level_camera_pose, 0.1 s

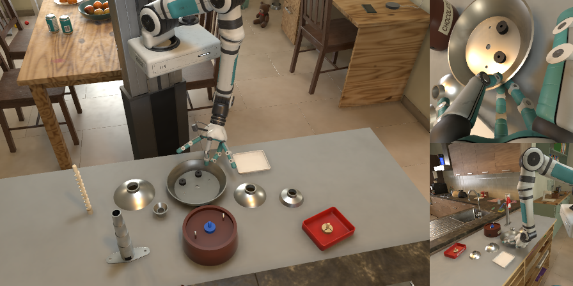R -32 1061 1068, -25 74 -62, 27 67 69, 4, tips 0 -10 147, 113 -37 129, 6 8 150, -7 8 148, -113 -37 129. Base. Camera 1096, 0 67 74, 100 0 0
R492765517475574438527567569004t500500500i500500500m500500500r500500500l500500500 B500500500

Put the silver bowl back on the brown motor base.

R492765517476574438527567569000t500507494m494492493r507491495l501500501
